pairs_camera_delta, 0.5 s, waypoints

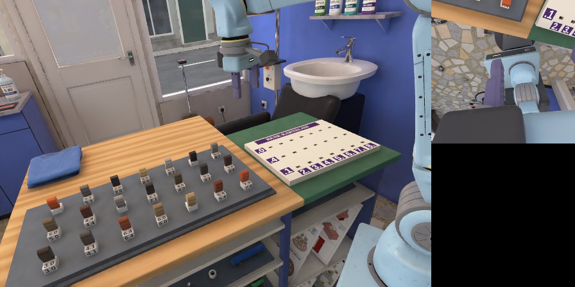R 55 -121 593, 11 87 48, 61 -44 66, 72. Base. Camera 495, -10 -87 -48

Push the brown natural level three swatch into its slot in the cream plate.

position x=+1 y=-1 z=+0 rotation rx=+0.0 ry=+0.0 rz=+0.1 | base forward=+49 left=+100 turn_left=+11.3
